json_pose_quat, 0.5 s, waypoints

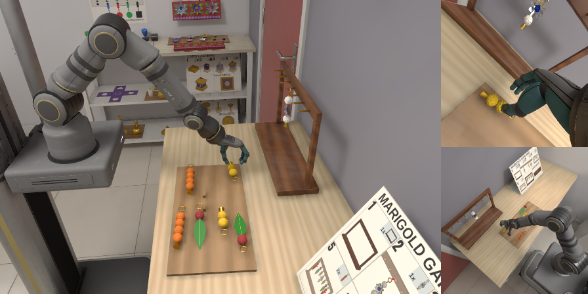R 552 7 66, 5 5 -100, 100 0 5, 34, tips 13 16 104, 18 63 105, 3 62 105. Base. Camera 449 -884 703, 6 84 -55, 100 -8 -2
{"arm": {"position": [0.552, 0.007, 0.066], "rotation": [0.002, -0.708, -0.706, -0.035], "gripper": 0.034, "thumb": [0.013, 0.016, 0.104], "index": [0.018, 0.063, 0.105], "middle": [0.003, 0.062, 0.105]}, "base": [0.000, 0.000, 0.000]}

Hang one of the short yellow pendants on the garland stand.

{"arm": {"position": [0.548, 0.000, 0.056], "rotation": [0.001, -0.683, -0.731, -0.004]}}
